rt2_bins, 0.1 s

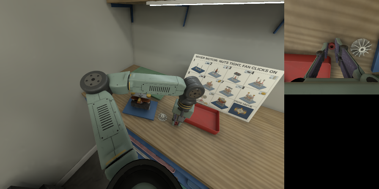R 540 -174 879, 0 0 -100, 41 91 0, 17. Base. Head 3 42. Camera 239 4 1349, 74 4 -67, 5 -100 0

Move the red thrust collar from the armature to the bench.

0 128 128 128 128 128 128 179 128 128 128 128 128
